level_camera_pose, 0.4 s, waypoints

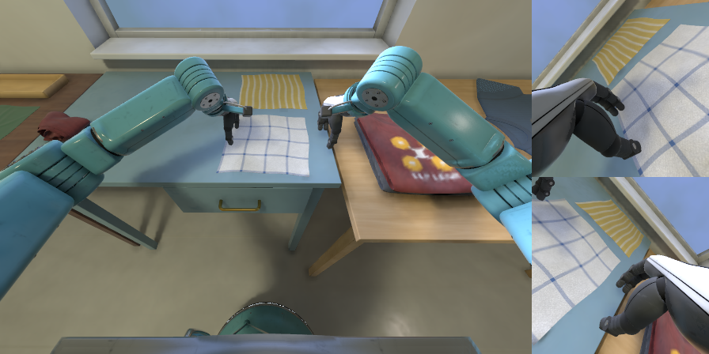R 164 346 389, 0 100 -2, -8 2 100, 57, tips 15 11 124, 21 83 125, 4 83 125. L -100 378 436, 0 100 -2, -6 -2 -100, 58, tips 15 -11 124, 21 -83 125, 4 -83 125. Base. Head 0 54. Camera 1209, 0 81 58, 100 0 0
R541586347500600498492502600057t500500500i500500500m500500500 L475595359500600498494498400058t500500500i500500500m500500500 B500500500 E500500

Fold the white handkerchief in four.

R528597356500600498506502600058 L475601360500600498494498400057 E501500
